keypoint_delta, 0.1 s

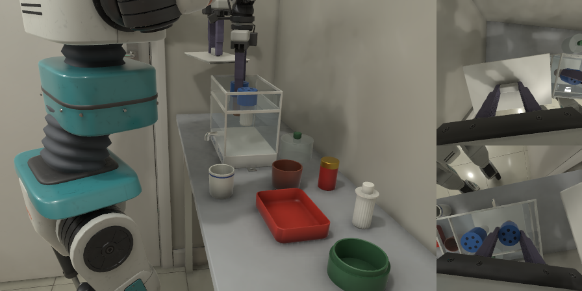R 69 229 1066, 0 100 0, 16 0 99, 54. L -8 150 1287, 0 100 0, 41 0 -91, 49. Base. Camera 420, 1 37 93, 100 -2 0

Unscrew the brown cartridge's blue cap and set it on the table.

R499499499531500511470500488 L499499500497500508505500490
